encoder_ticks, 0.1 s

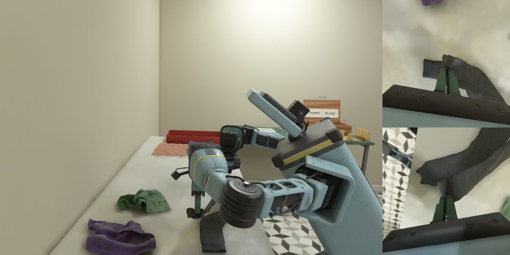R joints 130 11 -84 103 -82 96 -51, 420 20 117, 0 0 -100, 58 81 -1, 4. L joints 135 61 -90 116 -81 97 -105, 460 294 118, 0 1 -100, 33 -94 -1, 4. Torso joints 315. Base. Camera 155 1176 597, 35 -92 -19, -93 -36 3
3523,2172,1097,3225,1119,3142,1468,4,3579,2739,1026,3366,1131,3153,853,4,315,0,0,2048

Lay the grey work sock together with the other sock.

3514,2170,1090,3248,1110,3133,1487,6,3568,2760,1024,3400,1123,3144,865,6,315,0,0,2048
